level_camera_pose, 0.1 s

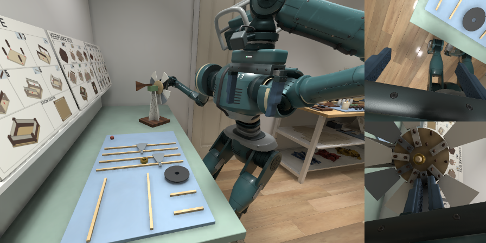R -170 171 1226, -47 4 -88, 26 -95 -19, 10. L 163 94 395, 0 100 1, -48 -1 87, 110. Base. Camera 1209, 1 34 94, 100 -4 0
R458543556453504412526405481010 L541523349500600501452499587110 B500500500

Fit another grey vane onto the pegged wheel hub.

R457543556453504412526405481000
